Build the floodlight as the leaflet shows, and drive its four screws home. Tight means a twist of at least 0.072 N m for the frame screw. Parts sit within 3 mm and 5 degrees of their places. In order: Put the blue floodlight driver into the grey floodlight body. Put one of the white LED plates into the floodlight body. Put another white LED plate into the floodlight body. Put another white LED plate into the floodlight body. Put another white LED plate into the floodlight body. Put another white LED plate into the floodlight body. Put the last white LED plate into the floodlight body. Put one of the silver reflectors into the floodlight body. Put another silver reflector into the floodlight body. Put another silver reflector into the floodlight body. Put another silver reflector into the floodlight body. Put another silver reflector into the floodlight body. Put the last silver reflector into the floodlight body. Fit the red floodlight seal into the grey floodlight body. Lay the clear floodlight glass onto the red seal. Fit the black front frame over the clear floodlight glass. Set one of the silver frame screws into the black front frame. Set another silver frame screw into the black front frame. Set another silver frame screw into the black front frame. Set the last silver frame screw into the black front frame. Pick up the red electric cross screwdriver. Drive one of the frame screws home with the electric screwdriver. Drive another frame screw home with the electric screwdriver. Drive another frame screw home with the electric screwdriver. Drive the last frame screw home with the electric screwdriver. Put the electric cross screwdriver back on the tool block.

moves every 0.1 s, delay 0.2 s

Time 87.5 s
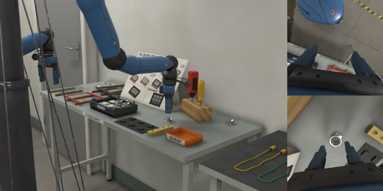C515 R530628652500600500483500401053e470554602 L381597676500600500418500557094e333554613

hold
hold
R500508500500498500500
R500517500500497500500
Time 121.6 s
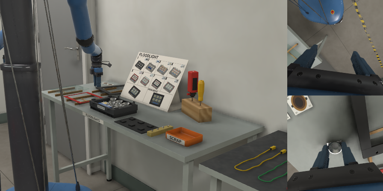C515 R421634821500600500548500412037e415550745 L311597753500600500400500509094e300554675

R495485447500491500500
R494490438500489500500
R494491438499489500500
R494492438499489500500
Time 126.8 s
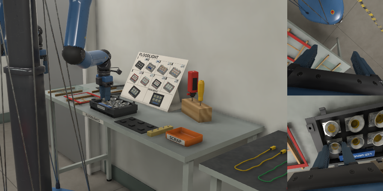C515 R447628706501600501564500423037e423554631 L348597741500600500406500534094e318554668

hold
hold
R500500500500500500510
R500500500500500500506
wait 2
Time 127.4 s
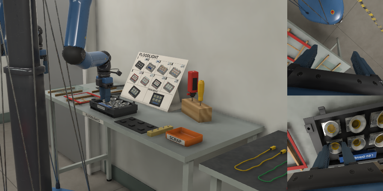C515 R447629706501600501564500423039e423554631 L348597741500600500406500534094e318554668

hold
hold
hold
hold
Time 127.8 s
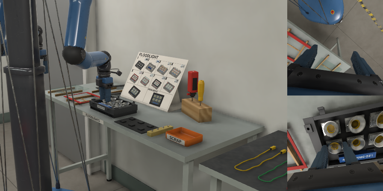C515 R447629706501600501564500423043e423554631 L348597741500600500406500534094e318554668

hold
hold
hold
R500493500
R499486501500501500500
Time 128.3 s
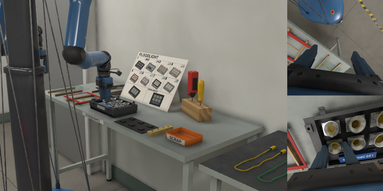C515 R447629706501600501564500423043e423554631 L348597741500600500406500534094e318554668

R492485504500507500500
R484488509500515500500
R476493515500523501500
R469497520500529501500
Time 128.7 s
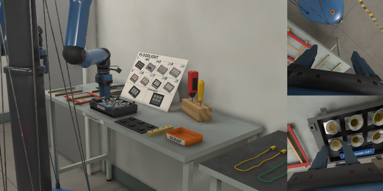C515 R444623708501600501558500418043e426554631 L348597741500600500406500534094e318554668

R465500521500532501500
R464500522500532501487
R465500522500532501500
R465500522500532501500
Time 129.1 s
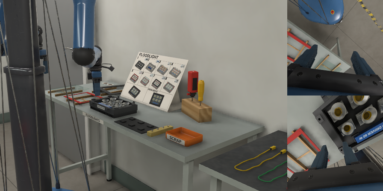C515 R429622717501600500511500401043e436557638 L348597741500600500406500534094e318554668

R464500521500532501500
R465500521500532501500
R465500522500532501500
R465500522500531501500
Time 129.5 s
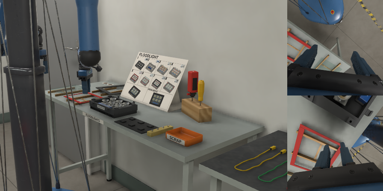C515 R413622727501600500463500407030e437560651 L348597741500600500406500534094e318554668

R467500521500529501500
R470501518500526501500
R480504512500516501500
R491506506
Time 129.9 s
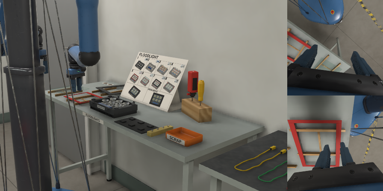C515 R400623735501600500430500429030e433561664 L348597741500600500406500534094e318554668

R497504502
hold
hold
hold
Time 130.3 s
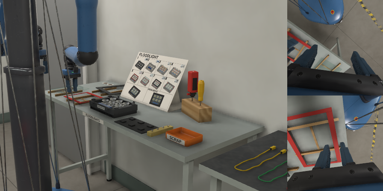C515 R396624738500600500423500436030e432561667 L348597741500600500406500534094e318554668

R500512500
R500524500
R501525499
R501520499501500500500
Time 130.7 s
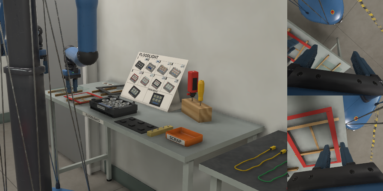C515 R396630738500600499423500436030e432561667 L348597741500600500406500534094e318554668

R500514500
R500508500
R500503500
hold
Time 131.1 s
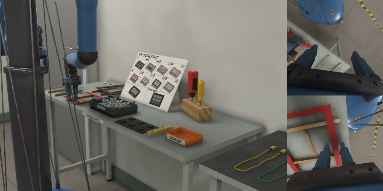C515 R396637738500600500423500436030e431561668 L348597741500600500406500534094e318554668

R500500500500500500479
hold
hold
hold
hold
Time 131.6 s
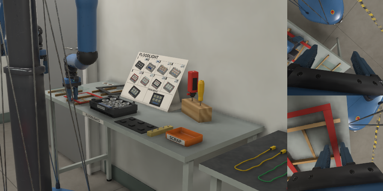C515 R396637738500600500423500436024e431561668 L348597741500600500406500534094e318554668

hold
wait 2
R500497499
R500493499
R500489500
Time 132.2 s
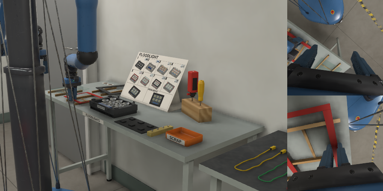C515 R396636738500600500423500436016e431561668 L348597741500600500406500534094e318554668

R501485500
R505480494
R510477488
R520480478
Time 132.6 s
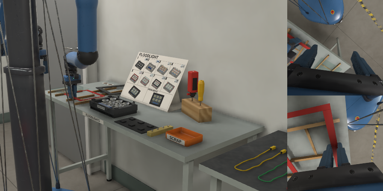C515 R397630736500600500423500436016e433561665 L348597741500600500406500534094e318554668

R528485468
R532489463
R533491462
R533495463
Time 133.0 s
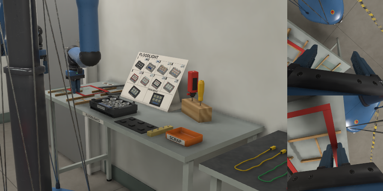C515 R408622724500600501423500436016e439560650 L348597741500600500406500534094e318554668

R533498463
R533499463
R533499463
R534500463
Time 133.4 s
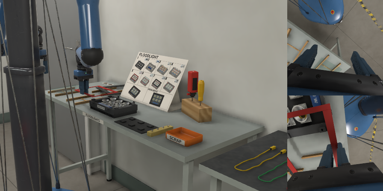C515 R423621707499600500423500436016e441554630 L348597741500600500406500534094e318554668

R533500464500501499500
R528500468
R524500473
R520502479
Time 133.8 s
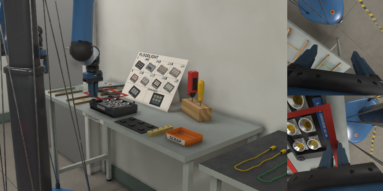C515 R435621693499600501423500436016e425545614 L348597741500600500406500534094e318554668

R514505485
R509506492
R504505497
R502503499
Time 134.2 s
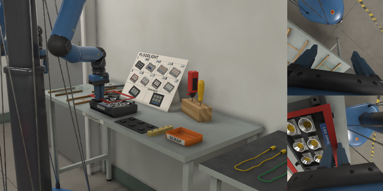C515 R443622685500600501423500436016e408543616 L348597741500600500406500534094e318554668

R501502500
hold
hold
R499502500499499501500
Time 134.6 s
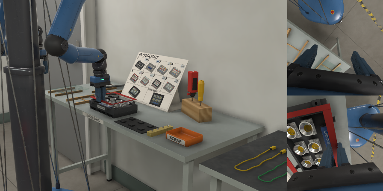C515 R443623684500600500423500436016e408543616 L348597741500600500406500534094e318554668

R498505499498499502500
R499506499498500502500
R500506500
R501505500
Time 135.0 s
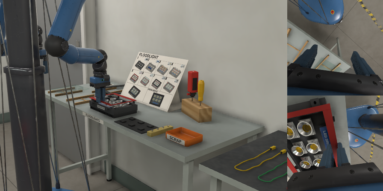C515 R443625684498600499423498436016e408544618 L348597741500600500406500534094e318554668

R501504501
R501505500501500499500
R500506500501500498500
R500504499500500498500
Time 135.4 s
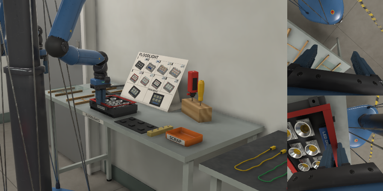C515 R443627685498600499423498436016e407544618 L348597741500600500406500534094e318554668

hold
R501502499
hold
R500500500500500500500
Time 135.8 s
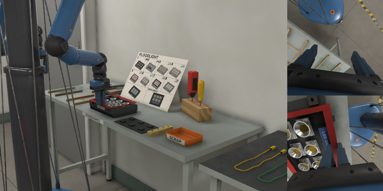C515 R443628685499600502423501436016e408543617 L348597741500600500406500534094e318554668

hold
hold
hold
hold
R500500500500500500510
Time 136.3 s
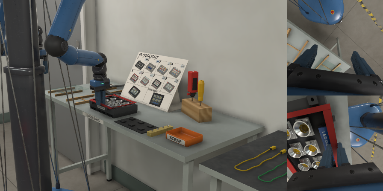C515 R443628685499600502424501436016e407543617 L348597741500600500406500534094e318554668

R500500500500500500509
hold
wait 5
R500499500500500500483
hold
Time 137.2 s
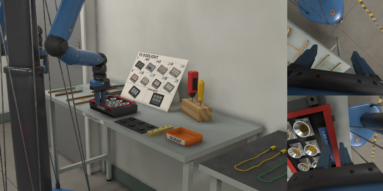C515 R443628685499600502424501436025e407543617 L348597741500600500406500534094e318554668

R500500500
hold
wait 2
R501501499499500499500
R502501498498500499500
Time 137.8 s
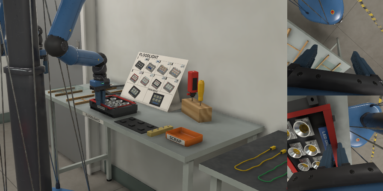C515 R443628685499600502424501436016e407543617 L348597741500600500406500534094e318554668

R502502497497500499500
R501504498497501498500
R501504498496501498500
R501504498496500498510
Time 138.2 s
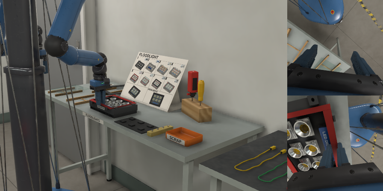C515 R443628685501600501423501436016e408544617 L348597741500600500406500534094e318554668

R501504498497500498509
hold
hold
hold
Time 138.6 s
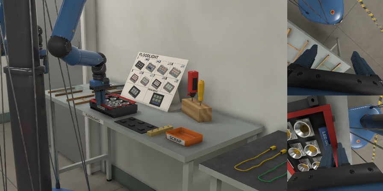C515 R443629684501600499423500436026e411544616 L348597741500600500406500534094e318554668

hold
hold
R500500500
hold
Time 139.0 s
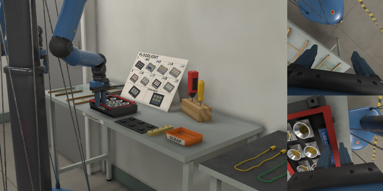C515 R443629684502600498423500436025e412544616 L348597741500600500406500534094e318554668

hold
R500500500500500500483
hold
hold
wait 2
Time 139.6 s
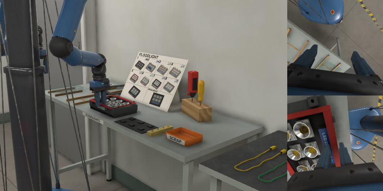C515 R443629684502600498423500436017e413544616 L348597741500600500406500534094e318554668

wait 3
R500499499
R501499499
R501500499
R500501500499500499500
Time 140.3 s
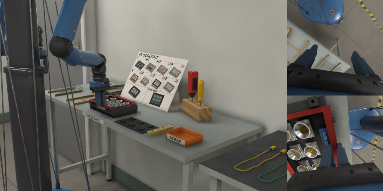C515 R444629684502600498423500436016e412544616 L348597741500600500406500534094e318554668

R500502500498501498500
R500502500498500499510
R500502500499500500509
hold
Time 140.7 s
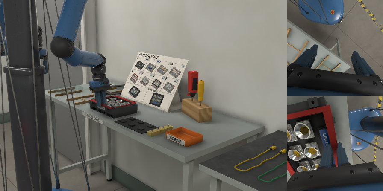C515 R444629684504600496423500436016e415545616 L348597741500600500406500534094e318554668

hold
hold
hold
hold
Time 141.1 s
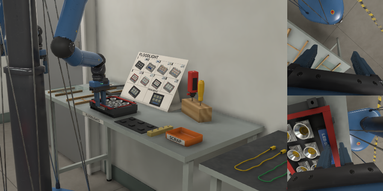C515 R443629684504600496423500436025e415545616 L348597741500600500406500534094e318554668

hold
R501493501 L503504515500511500460
R500485503 L506510531500523500460
R495484512 L507513541500530500460
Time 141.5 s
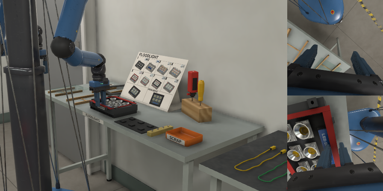C515 R443628684504600496423500436025e415544615 L348598743500600500409500541094e319555671

R489487524 L507514545500533500500
R482493540500499500500 L508514546500534500460
R475499551501499501515 L508514546501535500500
R472502556 L508514546501535500500
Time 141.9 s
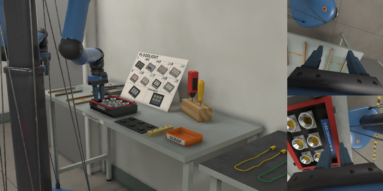C515 R437623697504600496424501436025e429549619 L352605765500600500445500583054e327560688

R472502557 L507514546500534500500
R472501557501499501500 L506514545500534500500
R472501556501499502500 L507514545501535500500
R472501556501499502500 L507514545501535500500
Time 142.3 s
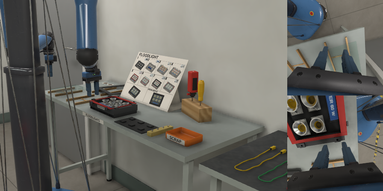C515 R426623719504600497424501435040e436558642 L355611783500600499488501599040e333561707

R473501556 L507514545501535500500
R474501556501499501500 L508514545501535500500
R473501556 L508514545501534500500
R473501555501499501500 L507513543500532500500
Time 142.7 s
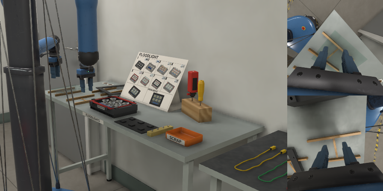C515 R414624745502600498425500434040e432561668 L358618803500600500541501591040e338557726

R473501555502499501500 L506512539500529500500
R474500553 L504512526501518499500
R476500549501500501500 L502510512
R481500538 L501506504501501500500
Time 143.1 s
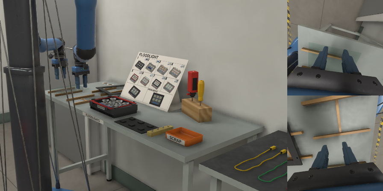C515 R402625769501600499425500433040e424556694 L361624820500600499574501567040e342550744

R487499526501499501500
R493499513
hold
hold
